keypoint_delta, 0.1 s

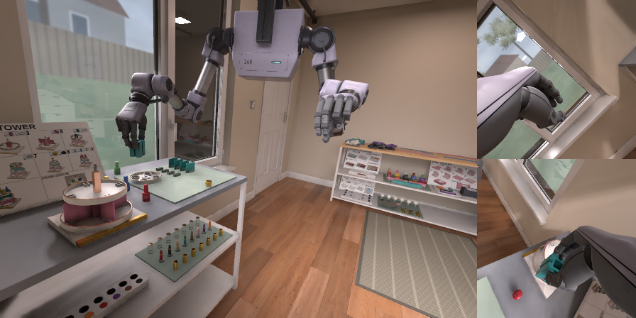R -335 156 743, 1 100 5, -7 5 -100, 30, tips 15 24 124, 22 69 126, 5 69 125, -12 43 56, -28 40 51. L 211 54 530, -26 82 -51, 61 54 57, 15, tips 15 -32 125, 22 -62 125, 5 -62 126, -11 -40 66, -27 -38 59. Base. Camera 390, 2 24 97, 100 -8 0

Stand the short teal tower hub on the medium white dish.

R477490465505501481496499512t504531489i499482495m500485495r500500500l500500501 L500500500500500500500500500t500500500i501499500m500500500r500499500l500500500 B500500500
